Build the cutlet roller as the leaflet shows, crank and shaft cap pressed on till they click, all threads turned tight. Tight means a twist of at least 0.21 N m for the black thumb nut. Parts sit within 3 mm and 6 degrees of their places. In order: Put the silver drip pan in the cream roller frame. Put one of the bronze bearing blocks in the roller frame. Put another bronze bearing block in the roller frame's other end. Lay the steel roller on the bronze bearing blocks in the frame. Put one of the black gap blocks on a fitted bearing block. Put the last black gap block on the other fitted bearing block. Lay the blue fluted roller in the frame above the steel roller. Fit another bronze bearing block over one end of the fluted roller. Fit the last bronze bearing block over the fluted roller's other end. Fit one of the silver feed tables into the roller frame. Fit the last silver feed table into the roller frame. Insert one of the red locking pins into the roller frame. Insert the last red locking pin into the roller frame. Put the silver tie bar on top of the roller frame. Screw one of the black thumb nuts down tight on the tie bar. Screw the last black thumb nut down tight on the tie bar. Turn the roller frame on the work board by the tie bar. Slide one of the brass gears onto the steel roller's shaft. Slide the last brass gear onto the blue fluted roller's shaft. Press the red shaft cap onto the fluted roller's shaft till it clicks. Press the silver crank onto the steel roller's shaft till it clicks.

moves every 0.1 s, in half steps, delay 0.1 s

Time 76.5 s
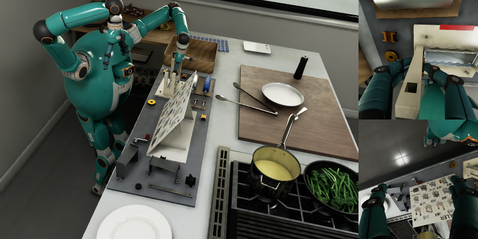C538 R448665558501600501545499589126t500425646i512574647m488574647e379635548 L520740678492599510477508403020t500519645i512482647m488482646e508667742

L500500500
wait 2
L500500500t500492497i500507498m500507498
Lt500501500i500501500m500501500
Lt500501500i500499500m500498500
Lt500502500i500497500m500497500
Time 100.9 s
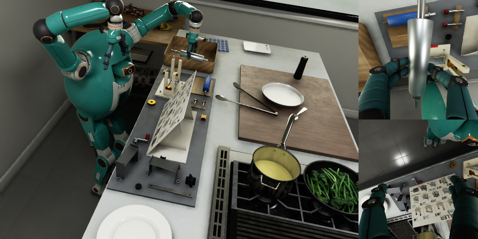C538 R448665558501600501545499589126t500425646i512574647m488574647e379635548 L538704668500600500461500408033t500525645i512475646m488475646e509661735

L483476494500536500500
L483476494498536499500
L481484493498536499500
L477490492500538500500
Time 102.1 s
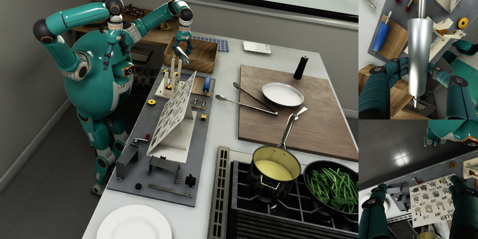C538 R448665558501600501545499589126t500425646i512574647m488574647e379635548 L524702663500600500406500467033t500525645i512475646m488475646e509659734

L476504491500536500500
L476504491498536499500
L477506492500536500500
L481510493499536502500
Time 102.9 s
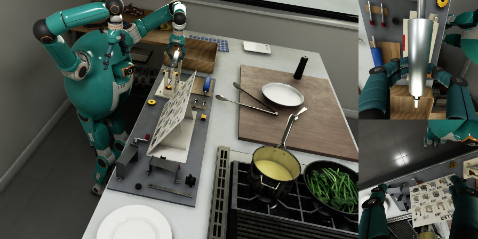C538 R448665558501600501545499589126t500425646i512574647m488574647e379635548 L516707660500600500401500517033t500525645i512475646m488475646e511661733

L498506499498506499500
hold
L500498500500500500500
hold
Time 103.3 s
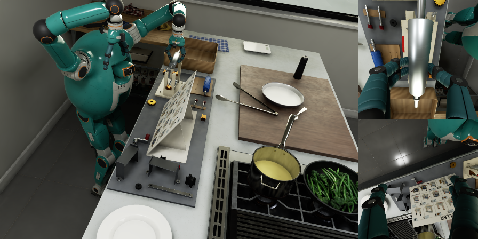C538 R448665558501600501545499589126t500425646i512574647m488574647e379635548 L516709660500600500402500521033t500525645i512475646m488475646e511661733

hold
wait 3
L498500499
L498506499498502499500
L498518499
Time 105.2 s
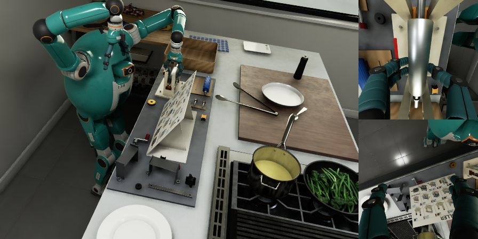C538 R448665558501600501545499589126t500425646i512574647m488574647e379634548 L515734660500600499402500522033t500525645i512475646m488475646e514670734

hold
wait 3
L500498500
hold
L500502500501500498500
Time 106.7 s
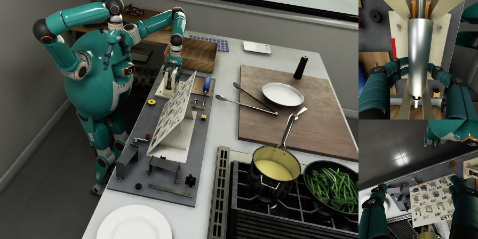C538 R448665558501600501545499589126t500425646i512574647m488574647e379634548 L516739660501600499402501522033t500525645i512475646m488475646e515672734

L500502500
Lt500472488m500524491
hold
hold
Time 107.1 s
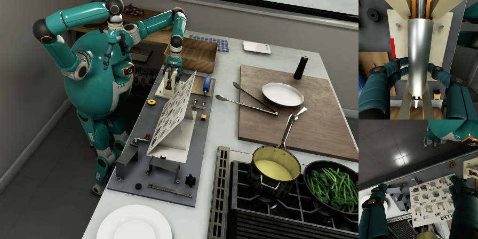C538 R448665558501600501545499589126t500425646i512574647m488574647e379634548 L516740660501600499402501522033t500525645i512475646m488475646e515672734

L500500500t500485496i500513497m500512497
Lt500499500i500500501m500500501
Lt500501500i500499500m500498500
Lt500502500i500498500m500497500
Lt500503499i500497499m500497499
Lt500505500i500494500m500495500
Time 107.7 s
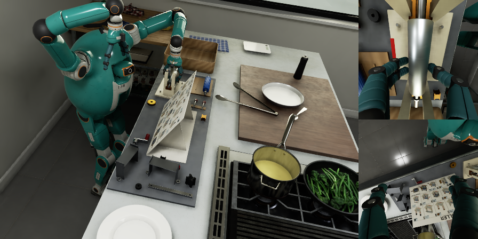C538 R448665558501600501545499589126t500425646i512574647m488574647e379634548 L516740660501600499402501522039t500528645i512473647m488472647e515672734

Lt500505500i500495500
Li500497500
hold
hold
L500494500
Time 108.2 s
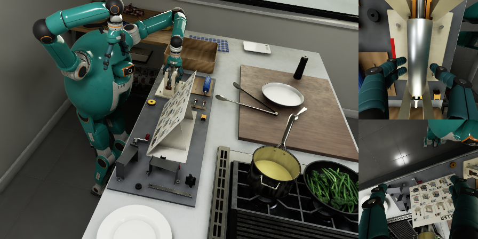C538 R448665558501600501545499589126t500425646i512574647m488574647e379634548 L516740660501600499402501522048t500533645i512468647m488468647e515672734

L500482500
L500462500
L500442500
L500428500
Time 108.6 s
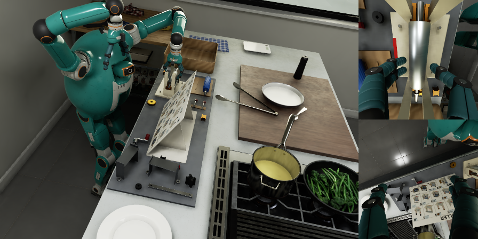C538 R448665558501600501545499589126t500425646i512574647m488574647e379634548 L516735660501600499402501522049t500533645i512468647m488468647e515671734

L500420500e487468501
L500420500e487466495
L500424500
L501436498
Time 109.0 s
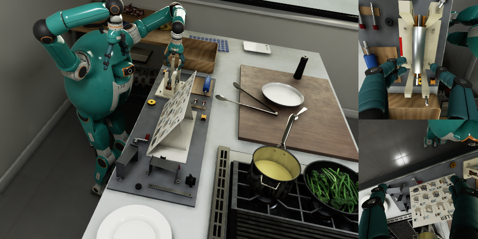C538 R448665558501600501545499589126t500425646i512574647m488574647e379635548 L516718660501600499402501522049t500533645i512468647m488468647e512665735

L500456500
L500476500
L502490501
hold
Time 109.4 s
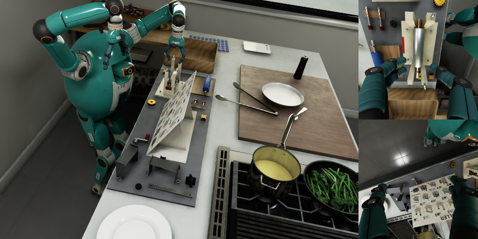C538 R448665558501600501545499589126t500425646i512574647m488574647e379635548 L515709660501600499402501522049t500533645i512468647m488468647e511662734

hold
hold
L503490497t500496500i500505500m500505500
L506480496500498500500
L511474493t500496500i500505500m500505500
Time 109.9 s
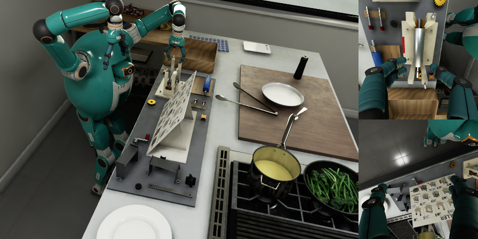C538 R448665558501600501545499589126t500425646i512574647m488574647e379635548 L516709660501600499402501522047t500533645i512468647m488469647e511662733

L513470494t500497500
L511472493t500489498i500509498m500508498
L508478495t500498500i500503500m500502500
L505488498i500499500m500499500
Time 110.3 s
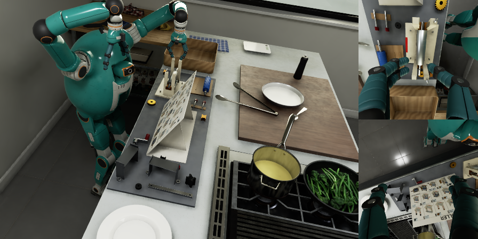C538 R448665558501600501545499589126t500425646i512574647m488574647e379635548 L518702658501600499402501521035t500527645i512474647m488475646e511660731

Lt500504501
L500500500
hold
hold
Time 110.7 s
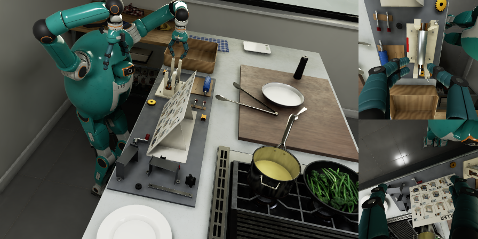C538 R448665558501600501545499589126t500425646i512574647m488574647e379635548 L519701658501600499402501521036t500527645i512474647m488474646e511660731

B500498500
B501495501
B502492502
B503488503
B503485503
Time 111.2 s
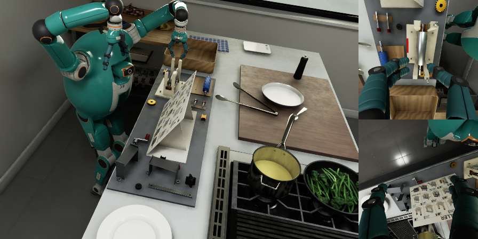C538 R448665557501600500545499589126t500425646i512574647m488574647e378635546 L518701657501600499402501521036t500527645i512474647m488474646e511660729

B504481504
B504478504
B505476505
B506473506
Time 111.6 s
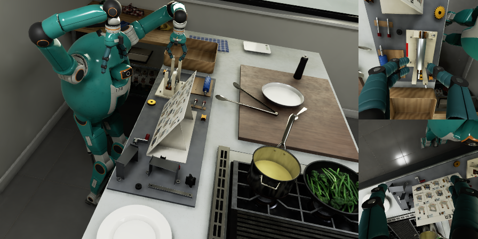C538 R447665549501600500544499590126t500425646i512574647m488574647e378635538 L516701650501600499402501520036t500527645i512474647m488474646e508660722

B507470507
B507468507
B507467507
B507465507
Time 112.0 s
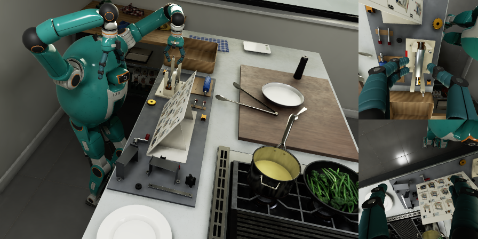C538 R446665537501600501542499591126t500425646i512574647m488574647e377635525 L513701639501600499402501518036t500527645i512474647m488474646e503660712

B508463508
B508462508
B508462508
B508461508
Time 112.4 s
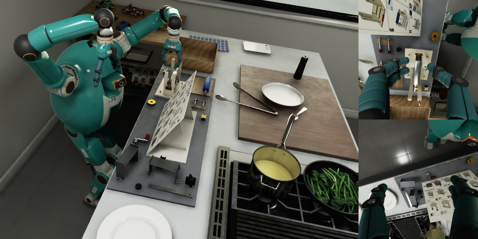C538 R444665522501600501540499592126t500425646i512574647m488574647e375635508 L509701626501600499401501516036t500527645i512474647m488474646e498660698

B509461509
B509461509
B508461508
B508462508
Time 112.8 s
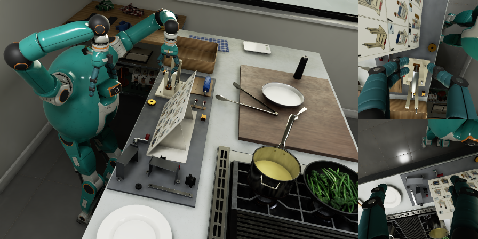C538 R443665506501600501537499593126t500425646i512574647m488574647e375635491 L506701612501600499401501513036t500527645i512474647m488474646e492660683

B508464508
B508465508
B507466507
B506468507
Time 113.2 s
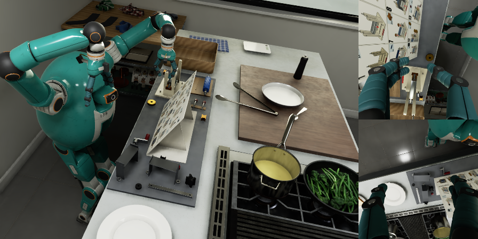C538 R443665491501600501535499594126t500425646i512574647m488574647e375635474 L502701598501600499401501511036t500527645i512474647m488474646e487660669

B506471506
B506474506
B505476505
B504479504
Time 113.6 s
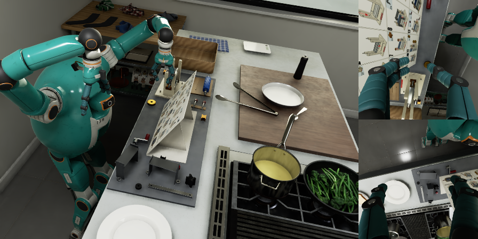C538 R442665478501600501533499594126t500425646i512574647m488574647e375635460 L500701587501600499400501509036t500527645i512474647m488474646e484660658

B504482504
B503485503
B503488503
B502492502
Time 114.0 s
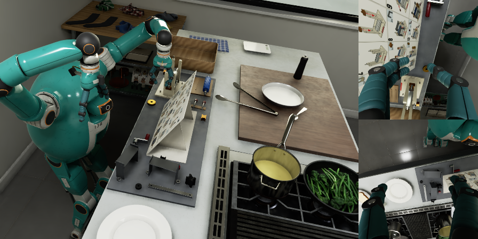C538 R442665471501600501532499595126t500425646i512574647m488574647e375635452 L499701579501600499400501508036t500527645i512474647m488474646e481660651

B501496501
B500498500
B500497500
B500495501
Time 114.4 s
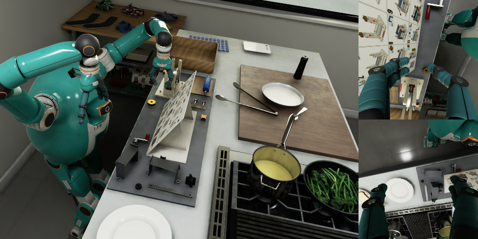C538 R442665469501600501532499595126t500425646i512574647m488574647e375635449 L498701578501600499400501507036t500527645i512474647m488474646e481660648

B501491502
B501487503
B501484503
B501481503
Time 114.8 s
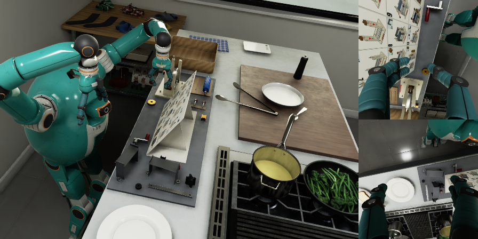C538 R442665466501600501531499595126t500425646i512574647m488574647e375635446 L497701575501600499400501507036t500527645i512474647m488474646e479660646

B501478504
B502475505
B502473506
B502471506
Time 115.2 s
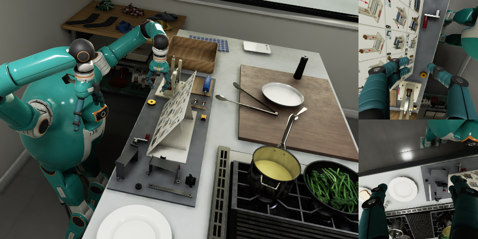C538 R441665457501600501530499595126t500425646i512574647m488574647e374635437 L495701567501600499400501506036t500527645i512474647m488474646e476660638

B502469506
B502467506
B502465507
B502463507
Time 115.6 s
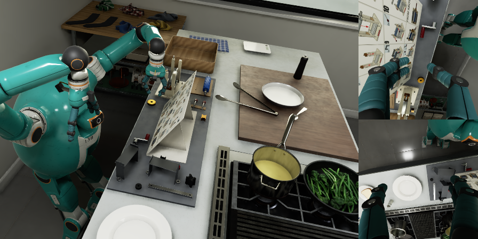C538 R439665445501600501529499596126t500425646i512574647m488574647e372635423 L491701556501600499400501504036t500527645i512474647m488474646e471660626

B502462507
B503461508
B503461508
B503461508
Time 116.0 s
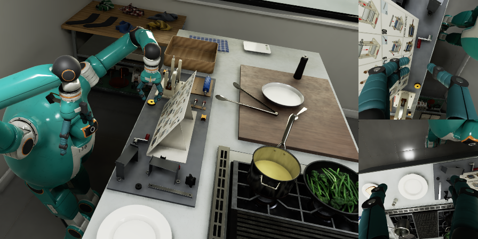C538 R437665430501600501526499596126t500425646i512574647m488574647e371635407 L487701542501600499400501502036t500527645i512474647m488474646e465660612

B502461507
B502461507
B502462508
B503463508
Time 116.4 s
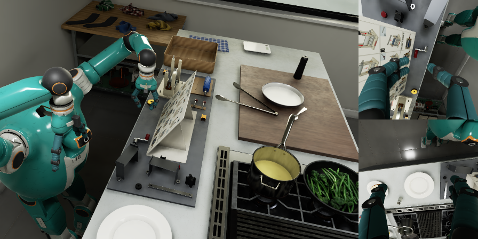C538 R436665414501600501524499597126t500425646i512574647m488574647e370635390 L483701528501600499400501499036t500527645i512474647m488474646e460660597

B503464507
B502465506
B502467506
B502469506
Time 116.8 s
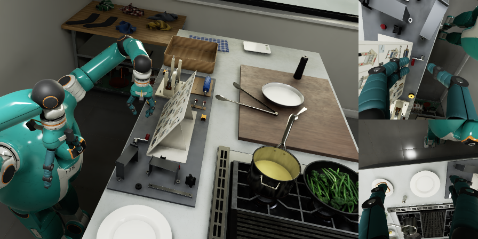C538 R435665400500600501522499598126t500425646i512574647m488574647e370635374 L480701514501600499400501497036t500527645i512474647m488474646e455660583

B502471506
B502473506
B502476505
B501479504
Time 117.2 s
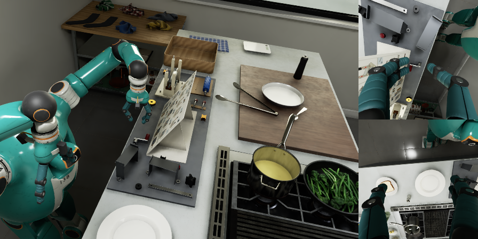C538 R434665388501600501520499598126t500425646i512574647m488574647e370635361 L477701503501600499400501495036t500527645i512474647m488474646e451660571

B501482503
B501485503
B501488502
B500492502
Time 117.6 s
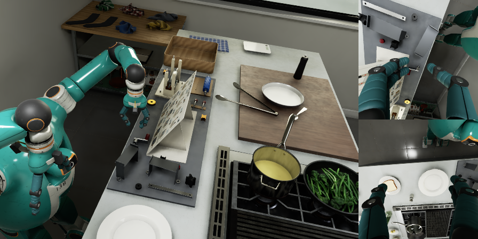C538 R434665381501600501519499598126t500425646i512574647m488574647e370635353 L475701496501600499400501494036t500527645i512474647m488474646e449660564

B500495501
hold
hold
hold
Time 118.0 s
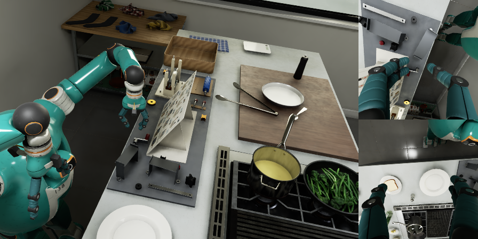C538 R434665378501600501519499598126t500425646i512574647m488574647e370635350 L475701494501600499400501494036t500527645i512474647m488474646e448660562

hold
hold
L512506496500496500500
L529516490500490500500
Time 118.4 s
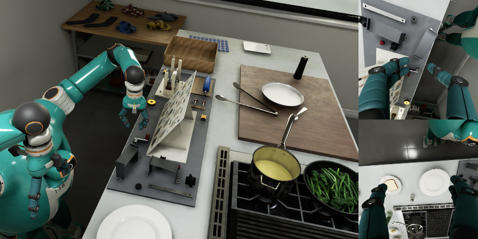C538 R434665379501600501519499598126t500425646i512574647m488574647e370635350 L475701494501600499400501494036t500527645i512474647m488474646e448660562

L552528481500482500500
L573536476500476500500
L591546467500470500500
L603554463500466500500e550518440
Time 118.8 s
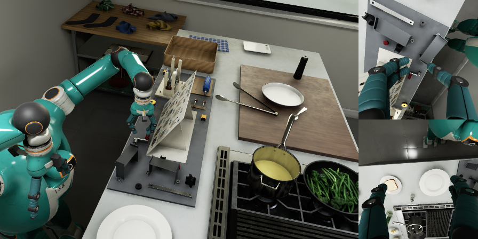C538 R434665379501600501519499598126t500425646i512574647m488574647e370635350 L485706490501600499402501482037t500527645i512474647m488474646e454662557

L607556463500464500500e548520433
L607556463500462500500
L610556462501462498500
L610560462501464498500
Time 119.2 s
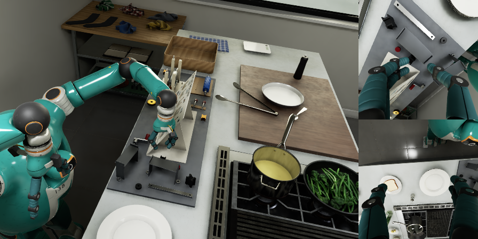C538 R434665379501600501519499598126t500425646i512574647m488574647e370635350 L508717482499600499410499456037t500527645i512474647m488474646e464667542

L603558463501466498500
L595560467501466498500
L579558471501472498500
L561556478501480496500
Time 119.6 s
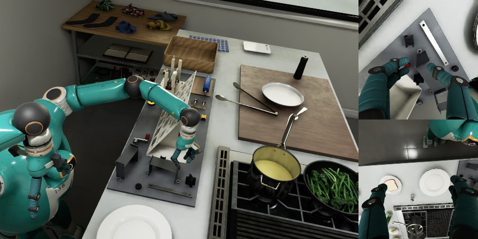C538 R434665379501600501519499598126t500425646i512574647m488574647e370635350 L531730475499600500425499434037t500527645i512474647m488474646e473677521

L536546488501488496500
L517534494
L507518498
L503508499
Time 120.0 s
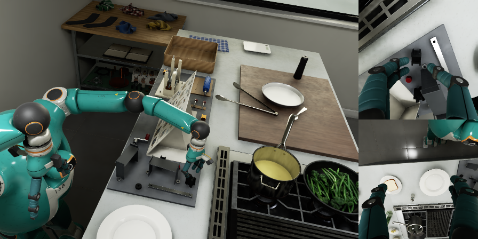C538 R434665378501600501519499598126t500425646i512574647m488574647e370635350 L539740472500600500432500427037t500527645i512474647m488474646e475685508

hold
hold
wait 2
L500504500
L500508500500498500500
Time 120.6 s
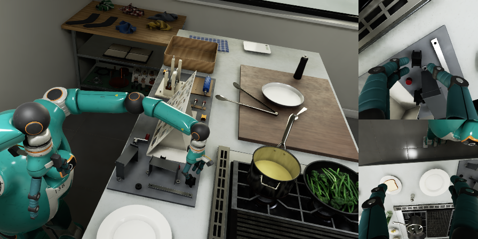C538 R434665379501600501519499598126t500425646i512574647m488574647e370635350 L540741471500600500432501427037t500527645i512474647m488474646e475685508

L499516502
L501520503498500499500
L501524503
L501524503
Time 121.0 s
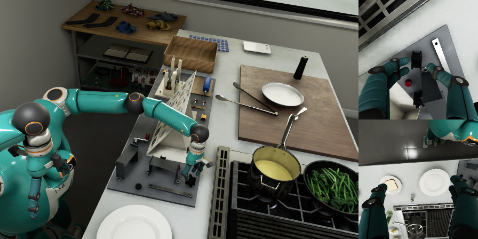C538 R434665379501600501519499598126t500425646i512574647m488574647e370635350 L540744472500600500432500427037t500527645i512474647m488474646e475687509

L499524502
L499522502
L501516503500498500500
L501510503
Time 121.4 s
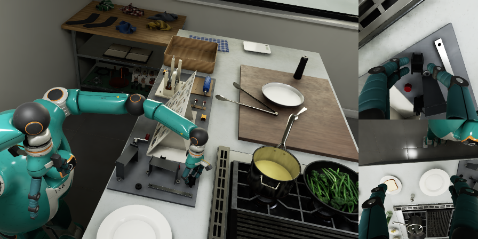C538 R434665379501600501519499598126t500425646i512574647m488574647e370635350 L540749472501600500432500427037t500527645i512474647m488474646e475689510

L500506500
hold
hold
hold
